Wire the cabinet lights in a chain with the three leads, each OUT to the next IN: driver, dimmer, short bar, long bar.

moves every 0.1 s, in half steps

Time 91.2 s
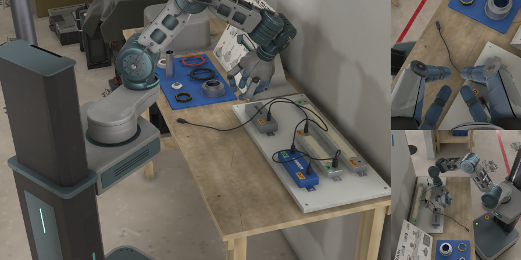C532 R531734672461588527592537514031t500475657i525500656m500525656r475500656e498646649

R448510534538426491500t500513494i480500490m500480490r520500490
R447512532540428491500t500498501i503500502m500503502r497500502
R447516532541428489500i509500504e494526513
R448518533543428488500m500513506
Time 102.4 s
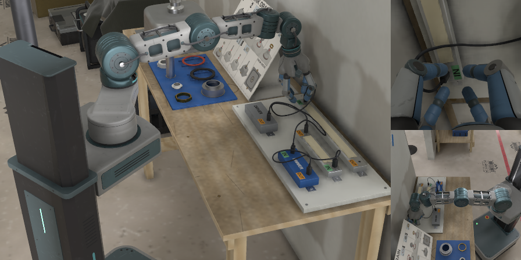C532 R582757707520598504427512568043t500467659i529500658m500529657r471500658e500688682

R464466502t500503499i499500500
R461466505t500503499
R461462505
R459448498t500501500
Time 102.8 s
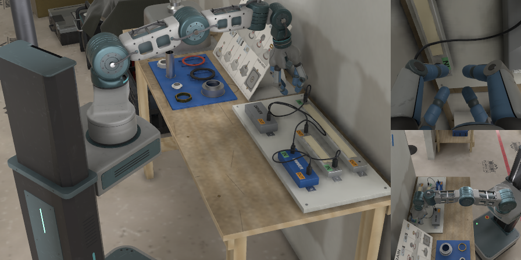C532 R574749707520598504427512568040t500470658i529500658m500529657r471500657e492683682

R453436490t500498500i503500500m500502500r498500500
R439428482t500498500
R427428478t500496500i505500500m500505500r496500500e434476478
R418430475499500502500
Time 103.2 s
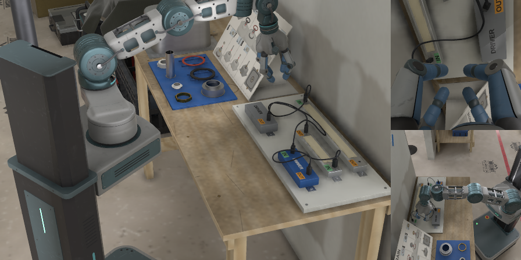C532 R561734704520598504427512568044t500468658i532500658m500531657r469500657e480675679

R416436475t500496500i505500500m500505500r495500500
R418446475t500497500
R421454476t500495500i505500500m500505500r495500500
R435464480
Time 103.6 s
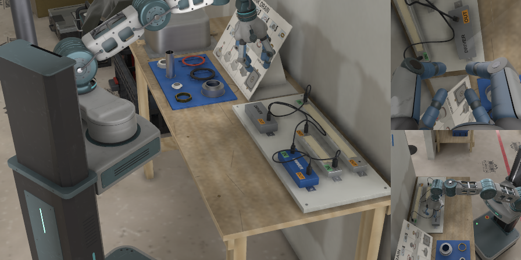C532 R544722699520598504427512568054t500463658i537500658m500537657r464500657e463667672

R452474486
R475488493
hold
hold
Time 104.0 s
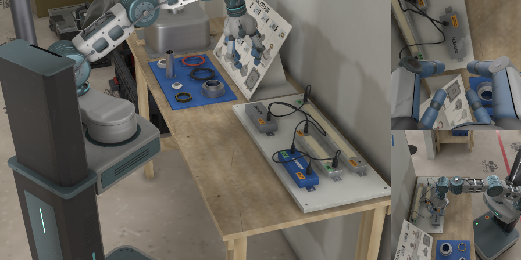C532 R537718697520598504427512568059t500461658i539500658m500539657r461500657e458663669

hold
hold
hold
R500500500
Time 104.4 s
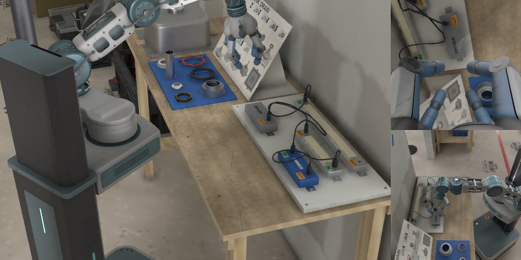C532 R537719697520598504427512568059t500461658i539500658m500539657r461500657e458663669

hold
hold
hold
hold
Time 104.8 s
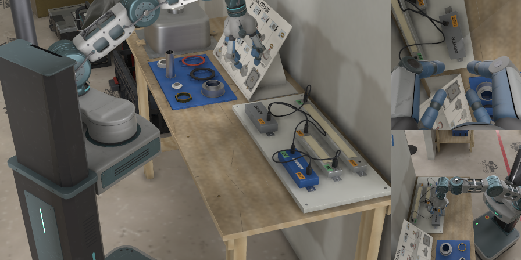C532 R537719697520598504427512568059t500461658i539500658m500539657r461500657e458663669

done
